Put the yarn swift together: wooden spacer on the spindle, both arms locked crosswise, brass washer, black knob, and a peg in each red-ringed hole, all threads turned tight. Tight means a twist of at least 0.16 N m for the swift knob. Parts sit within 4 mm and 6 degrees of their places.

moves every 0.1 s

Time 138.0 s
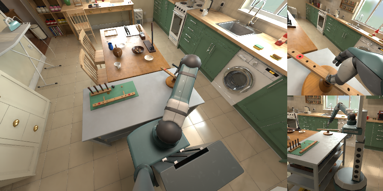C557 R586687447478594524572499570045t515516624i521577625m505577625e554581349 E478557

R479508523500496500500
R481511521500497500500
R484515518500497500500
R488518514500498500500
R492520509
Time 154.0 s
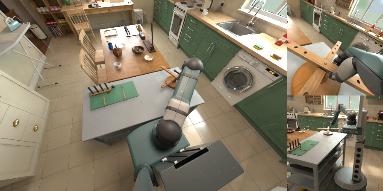C557 R593699438479594527577499564024t515527624i521566626m504567625e559585349 E478557

hold
hold
R500500500
hold
hold
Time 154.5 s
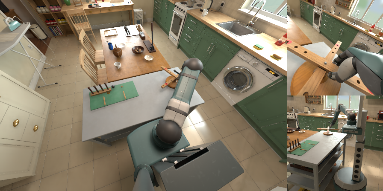C557 R594699437479594527577499564024t515527624i521566626m504567625e559586349 E478557

hold
R499500499501500500500
R499501499
R499502499
R500503500
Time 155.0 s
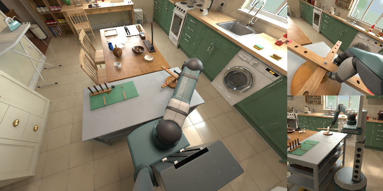C557 R593700437479594527577499564024t515527624i521566626m504567625e559586349 E478557

R500503500
R500503500
hold
hold
hold
